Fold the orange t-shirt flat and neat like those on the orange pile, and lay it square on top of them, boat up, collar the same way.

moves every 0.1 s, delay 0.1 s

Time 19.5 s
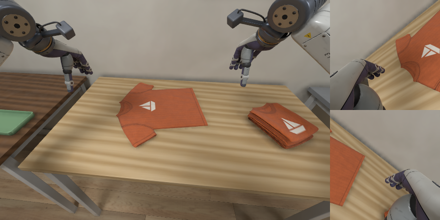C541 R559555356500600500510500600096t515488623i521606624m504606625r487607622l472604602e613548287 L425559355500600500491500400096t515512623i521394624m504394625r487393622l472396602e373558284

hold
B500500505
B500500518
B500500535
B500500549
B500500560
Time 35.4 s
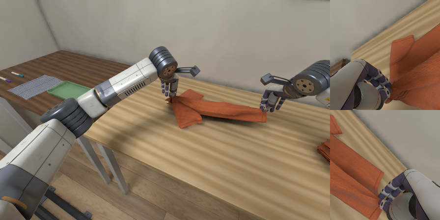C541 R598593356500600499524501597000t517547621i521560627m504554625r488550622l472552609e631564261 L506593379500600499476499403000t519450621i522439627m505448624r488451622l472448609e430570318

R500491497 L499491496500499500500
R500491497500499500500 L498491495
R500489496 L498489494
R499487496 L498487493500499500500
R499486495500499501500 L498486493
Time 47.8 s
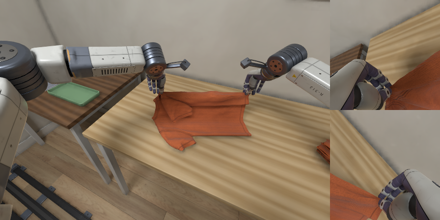C541 R589591381500600502518498598000t517547621i521560627m504554625r488550622l472552609e619557281 L493591382500600502499502400000t519450621i522439627m505448624r488451622l472448609e419534315

R500514516501501500500 L500514516
R500514515501502500500 L500514516501500500500
R501514516 L500514516
R501514516501501499500 L500514516
R500515516501501499500 L500514516501500500500e509507503
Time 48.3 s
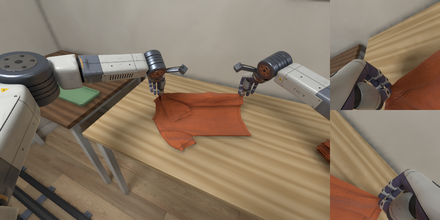C541 R589598390501600503520496598000t517547621i521560627m504554625r488550622l472552609e613560286 L493598390500600503499503400000t519450621i522439627m505448624r488451622l472448609e424540317

R500515515501501500500 L500514515
R500515515501502500500 L500514515502499500500
R500514515 L501515515
R500514516501501500500 L500515516
R500515516501501500500 L500515516
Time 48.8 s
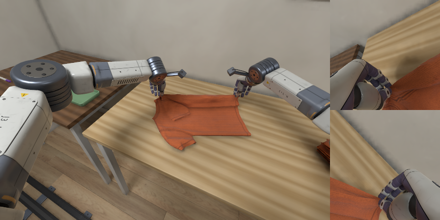C541 R589606398501600505522495597000t517547621i521560627m504554625r488550622l472552609e606563292 L493606399500600505500505400000t519450621i522439627m505448624r488451622l472448609e429545319

R499515515 L500515515501500500500
R500515514501502499500 L500515515
R500514514 L501514514
R500513513501501500500 L501513513501500500500
R500511512501501500500 L500511511
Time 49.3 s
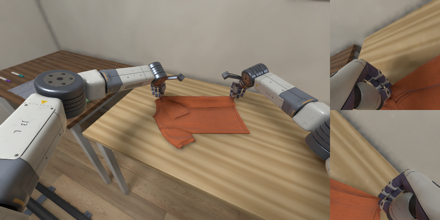C541 R589614406501600506524494597000t517547621i521560627m504554625r488550622l472552609e597566298 L493614407500600506500506400000t519450621i522439627m505448624r488451622l472448609e436552320

R500510510501501500500 L500510510
R499508508501501500500 L500509508501500500500
R500507507 L500508507
R500506506500501499500 L500506505
R500504504 L501504504
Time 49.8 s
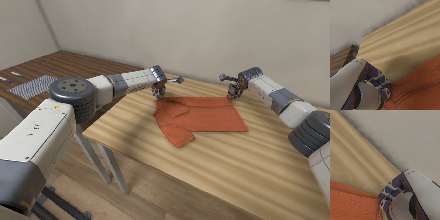C541 R589619410502600506526493596000t517547621i521560627m504554625r488550622l472552609e590567301 L493619411500600507499507400000t519450620i522439627m505448624r488451622l472448609e440556320

R500502502 Li497531485
L500500501
hold
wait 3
Rt503529482i498474488m501491495r500501500l500501500 Lt501474484i497527488m499508496r500499500l500499500
Rt500512495i499485494m500497498r499505500l500505500 Lt498491496i497516494m499501499r499495500l500495500
